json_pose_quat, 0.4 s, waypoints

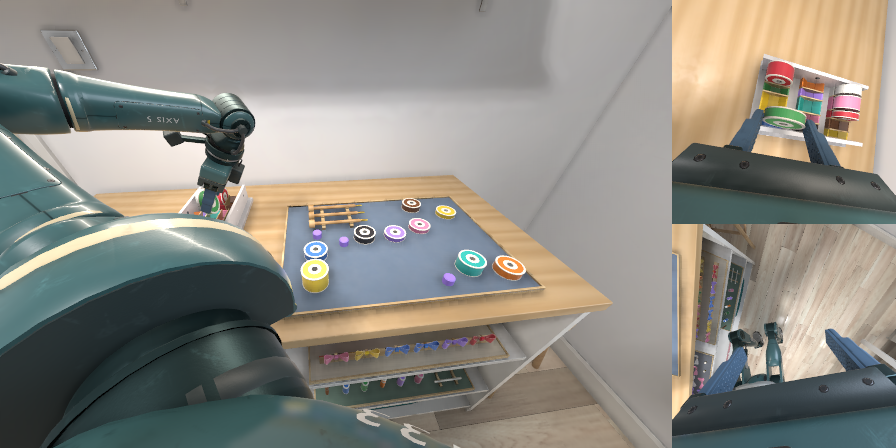R 379 -295 1106, 0 0 -100, 0 -100 0, 110. L 167 601 915, -34 38 -86, 59 80 13, 56. Base. Head 49 37. Camera 87 65 1184, 53 60 -60, 75 -66 0
{"right": {"position": [0.379, -0.295, 1.106], "rotation": [0.000, 1.000, -0.001, 0.000], "gripper": 0.110}, "left": {"position": [0.167, 0.601, 0.915], "rotation": [0.227, -0.284, -0.921, -0.139], "gripper": 0.056}, "base": [0.000, 0.000, 0.000], "head": [0.852, 0.646]}

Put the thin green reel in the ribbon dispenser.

{"right": {"position": [0.379, -0.295, 1.107]}, "left": {"position": [0.110, 0.632, 0.899], "rotation": [0.320, -0.255, -0.896, -0.173], "gripper": 0.047}}
